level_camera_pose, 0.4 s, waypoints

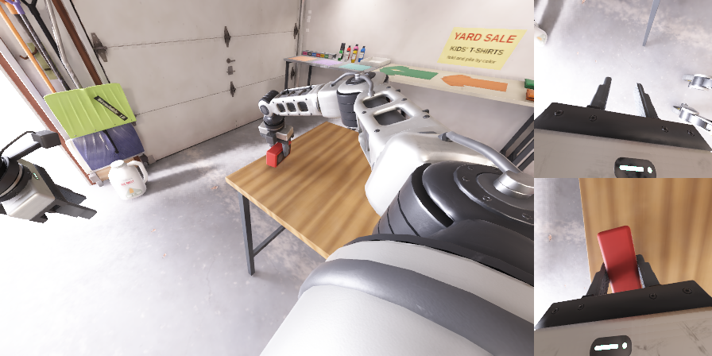R 49 411 656, 17 95 26, 84 0 -55, 45. L -391 315 285, 9 90 43, 75 22 -62, 40. Base. Head -48 40. Camera 476, 0 64 77, 100 0 0
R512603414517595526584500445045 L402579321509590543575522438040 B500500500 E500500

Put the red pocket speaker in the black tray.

R516595413517595526583500445040
